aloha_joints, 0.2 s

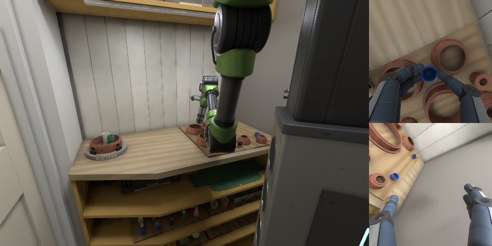R joints -26 4 135 10 -108 18, 532 12 1048, 86 38 -35, 42 -12 90, 126, tips 0 -75 146, 12 74 147, -12 74 147. L joints 24 11 118 -2 -87 163, 506 444 934, -5 21 -98, 98 21 0, 25, tips 0 21 145, 12 -21 146, -12 -21 147. Torso joints 585. Base. Camera -436 171 1239, 88 35 -32, 37 -93 0
[0.410, 0.192, 2.062, -0.041, -1.525, 2.853, 0.20, 0.000, 0.021, 0.145, 0.012, -0.021, 0.146, -0.012, -0.021, 0.147, -0.449, 0.078, 2.351, 0.173, -1.882, 0.307, 1.00, 0.000, -0.075, 0.146, 0.012, 0.074, 0.147, -0.012, 0.074, 0.147, 0.585, 0.000, 0.000, 0.000]

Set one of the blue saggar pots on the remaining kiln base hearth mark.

[0.546, 0.170, 2.109, -0.061, -1.555, 2.862, 0.08, 0.000, 0.015, 0.144, 0.012, -0.017, 0.145, -0.012, -0.015, 0.145, -0.450, 0.078, 2.350, 0.173, -1.882, 0.308, 1.00, 0.000, -0.075, 0.146, 0.012, 0.074, 0.147, -0.012, 0.074, 0.147, 0.585, 0.000, 0.000, 0.000]
